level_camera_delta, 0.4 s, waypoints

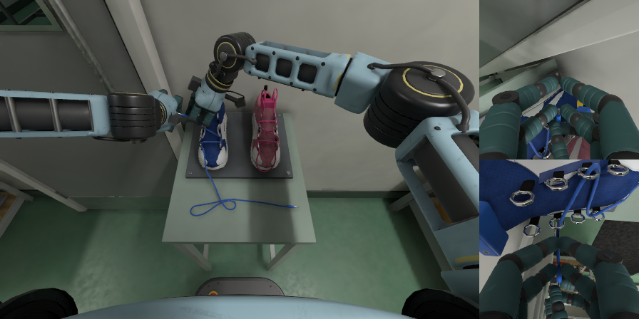R -123 399 411, -53 85 5, 3 8 -100, 0, tips 18 -6 130, 19 6 130, -19 9 131, -19 -10 131. L -182 369 408, -6 64 76, 37 -70 61, 1, tips 19 9 130, 19 -9 130, -19 -10 131, -19 9 131. Base. Head 0 55. Camera 1370, 0 83 56, 100 0 0

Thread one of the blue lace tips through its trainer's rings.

R500500500t500505498i500492497m500489496r500511496 L500500499500500500511t500505501i500495501m500496500r500505500 B500500500
